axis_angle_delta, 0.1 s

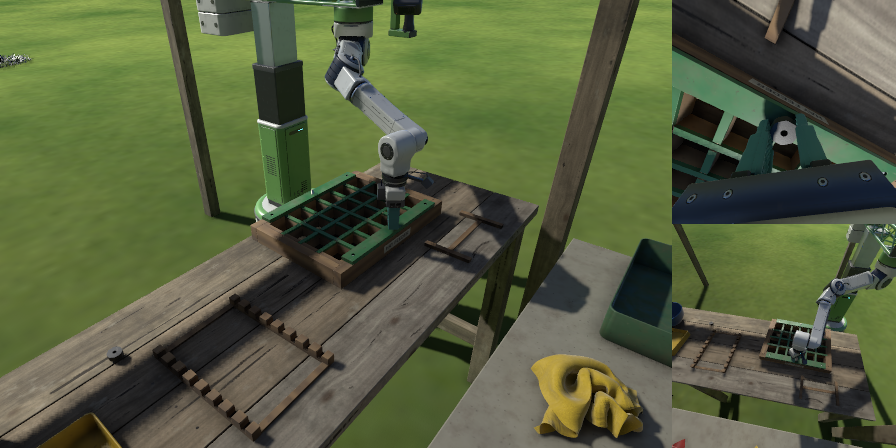R 828 -453 81, 0 1 -100, 62 -78 0, 30. Base. Camera 1410 -1368 748, -56 64 -53, 76 64 -2

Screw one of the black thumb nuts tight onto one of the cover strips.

position: 0.0 -0.1 0.0; rotation: -0.01 0.01 -1.00 26.0; gripper: 0.0
base: 0.0 0.0 0.0
